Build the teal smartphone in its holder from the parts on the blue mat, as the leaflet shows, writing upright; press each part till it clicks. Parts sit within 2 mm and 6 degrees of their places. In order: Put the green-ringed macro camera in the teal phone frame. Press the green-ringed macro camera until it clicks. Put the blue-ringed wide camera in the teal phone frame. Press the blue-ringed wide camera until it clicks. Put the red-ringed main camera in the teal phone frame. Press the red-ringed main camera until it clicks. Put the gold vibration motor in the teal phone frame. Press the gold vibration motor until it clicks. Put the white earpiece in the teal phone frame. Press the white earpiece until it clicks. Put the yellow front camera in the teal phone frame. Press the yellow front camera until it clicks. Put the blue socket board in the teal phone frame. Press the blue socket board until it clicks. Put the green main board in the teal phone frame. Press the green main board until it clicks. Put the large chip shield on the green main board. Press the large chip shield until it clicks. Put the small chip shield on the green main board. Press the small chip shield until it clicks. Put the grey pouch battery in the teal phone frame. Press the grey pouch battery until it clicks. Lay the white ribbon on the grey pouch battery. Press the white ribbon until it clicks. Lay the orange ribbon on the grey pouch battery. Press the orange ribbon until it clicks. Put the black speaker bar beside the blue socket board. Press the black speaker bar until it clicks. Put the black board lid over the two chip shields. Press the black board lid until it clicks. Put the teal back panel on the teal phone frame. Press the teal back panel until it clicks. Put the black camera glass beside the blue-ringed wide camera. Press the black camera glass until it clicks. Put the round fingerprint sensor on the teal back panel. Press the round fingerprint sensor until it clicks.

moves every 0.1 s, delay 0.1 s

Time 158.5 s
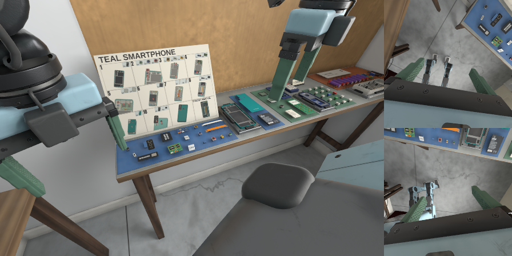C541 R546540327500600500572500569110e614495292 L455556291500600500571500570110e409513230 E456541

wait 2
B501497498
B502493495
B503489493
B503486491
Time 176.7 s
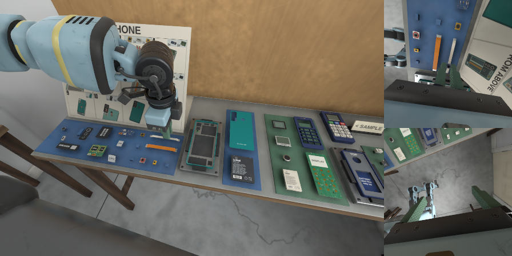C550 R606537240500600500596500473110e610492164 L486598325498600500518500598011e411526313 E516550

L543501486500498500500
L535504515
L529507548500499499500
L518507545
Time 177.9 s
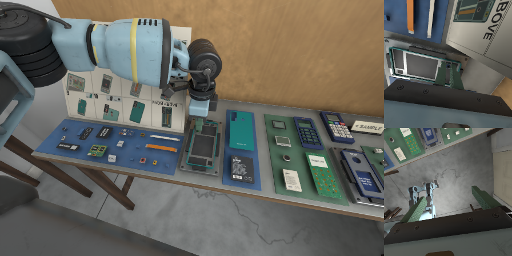C550 R606538240500600500596500473110e610492164 L503601336499600500516500599011e430531317 E516550

hold
L500501500500500501505
hold
hold
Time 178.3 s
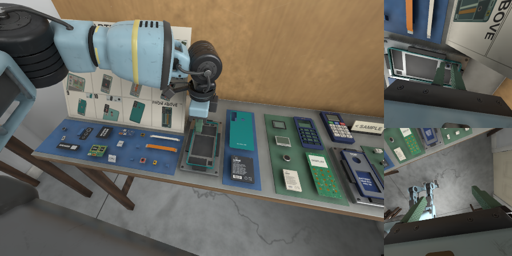C550 R606538240500600500596500473110e610492164 L503602336498600500516500599016e431531317 E516550

L500498500
L500495500
L500495500
hold
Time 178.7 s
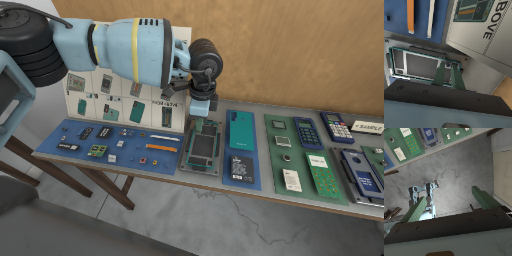C550 R606538240500600500596500473110e610492164 L503601336498600500516500599016e431530317 E516550

hold
L500500500500500500484
L501501500
L501502500
L501503500
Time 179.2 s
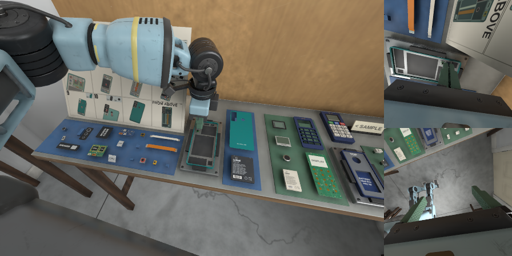C550 R606538240500600500596500473110e610492164 L504601336498600500516500599000e431530317 E516550

L500504500
L500504499
L500505499
L500506500
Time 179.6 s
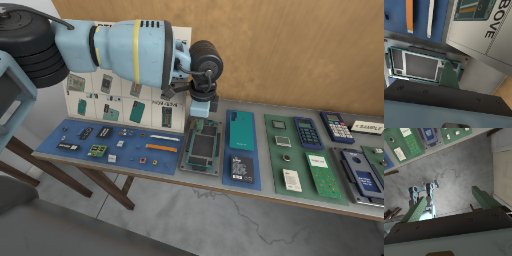C550 R606538240500600500596500473110e610492164 L504602336498600501516500599000e431531317 E516550

L500508500499500500500e500501500
L500508499
hold
L500509499
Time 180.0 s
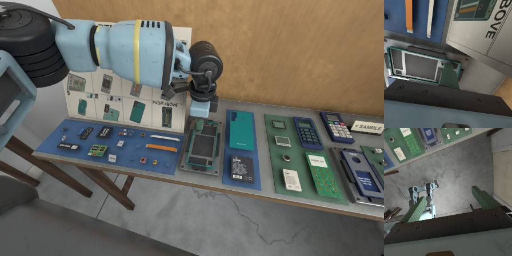C550 R606538240500600500596500473110e610492164 L504602337498600500516500599000e431531317 E516550

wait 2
L500499499
L498491495499501500526
L487488473
L475491449
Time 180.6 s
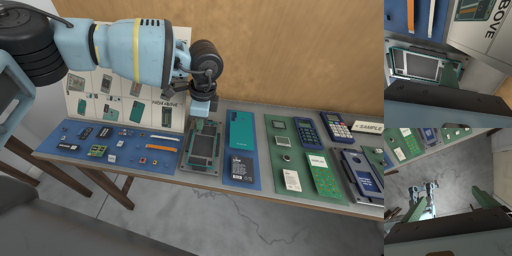C550 R606538240500600500596500473110e610492163 L503601335498600500517501599000e431530317 E516550

L466496454501499500500e461487493
L459499477
L455500491499499500500
L453500491
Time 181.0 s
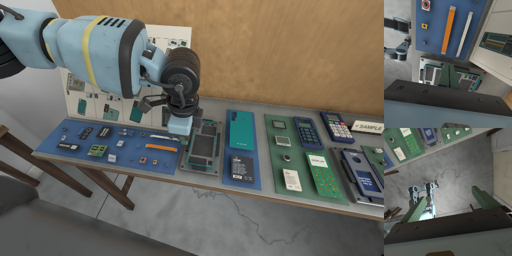C550 R606537240500600500596500473110e610492164 L488598319498600501516500599015e410526313 E516550

L453500483500499500500
L457500476
L465503476e466502483
L476508483e477503488
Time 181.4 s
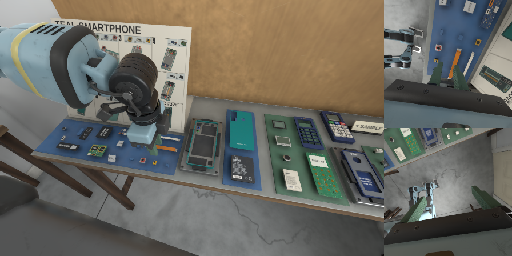C550 R606537240500600500596500473110e610492164 L469598311499600500515500599026e392527305 E516550

L487508491e489504494
L495504496e496502498
hold
hold
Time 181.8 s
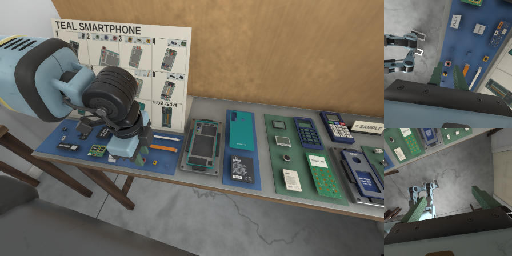C550 R606538240500600500596500473110e610492164 L464601307499600500515500599026e389528303 E516550

L500501501
L500504501
L500508500
L500508500
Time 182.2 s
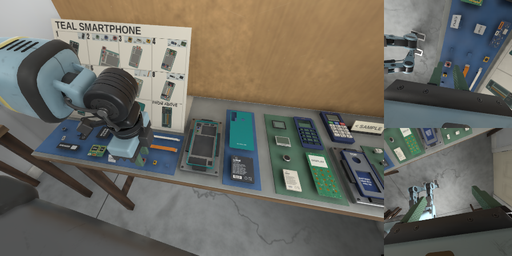C550 R606538240500600500596500473110e610492164 L464603307499600500515500599026e389529304 E516550

L500506500
L501504500
hold
hold
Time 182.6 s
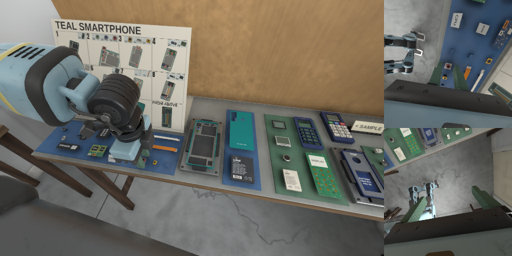C550 R606538240500600500596500473110e610492164 L464605307499600500515500599026e390530304 E516550

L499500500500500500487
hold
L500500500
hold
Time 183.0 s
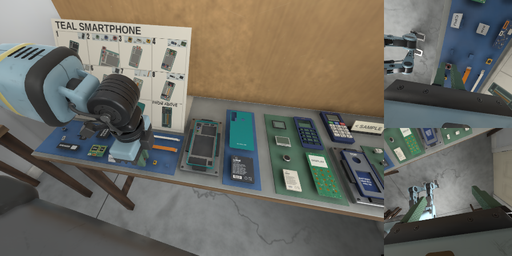C550 R606538240500600500596500473110e610492164 L464605307499600500515500599015e389530304 E516550

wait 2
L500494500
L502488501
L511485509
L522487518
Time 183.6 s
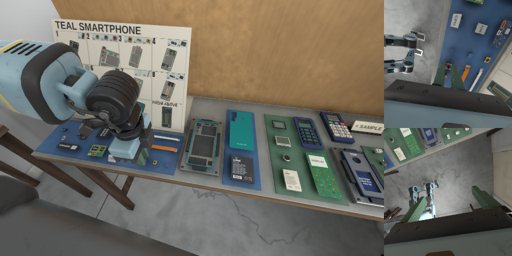C550 R606538240500600500596500473110e610492164 L465601308499600500515500599015e391528305 E516550

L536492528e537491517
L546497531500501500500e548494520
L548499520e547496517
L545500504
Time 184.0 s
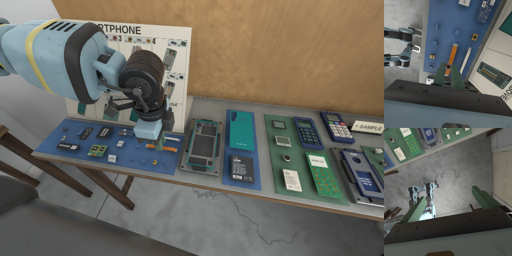C550 R606538240500600500596500473110e610492164 L478598318498600500515500599015e404526310 E516550

L537500484
L531500478
L525503509
L522504549e524509505
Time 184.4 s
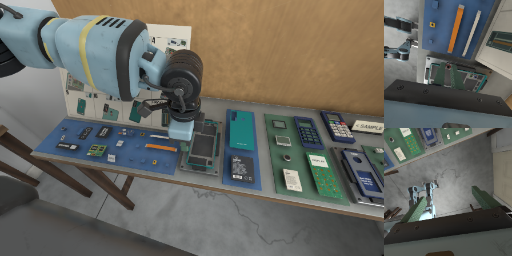C550 R606537240500600500596500473110e610492164 L495598314498600500516500599015e420525315 E516550

L520506570e527512505
L516505561e524510503
L508503533500501500500
L502500510
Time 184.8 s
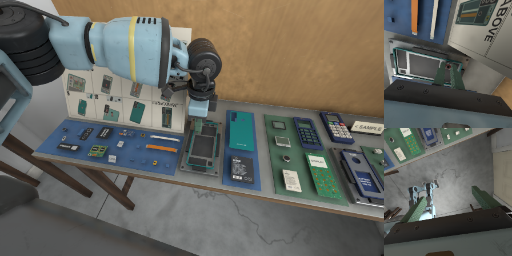C550 R606538240500600500596500473110e610492163 L503601337498600500516501599015e431530317 E516550

hold
hold
hold
L500502501
